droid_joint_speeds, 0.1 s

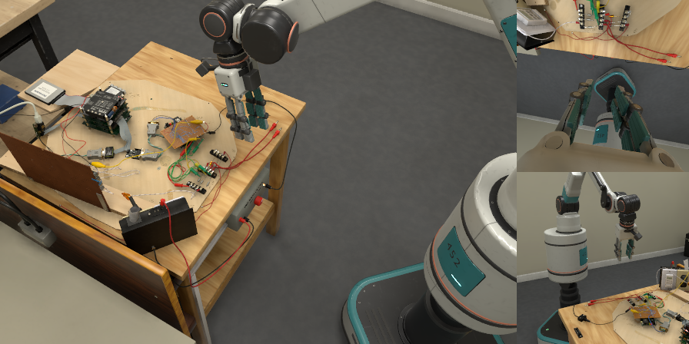R joints 40 43 129 8 107 13, 519 -370 204, -14 29 -95, -79 -61 -7, 42. Torso joints 139. Camera 696 293 947, -17 -57 -80, -96 27 2

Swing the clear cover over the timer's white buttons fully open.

[-0.15, 0.50, -0.27, 0.16, 0.06, 0.73, 0.65, 0.000]
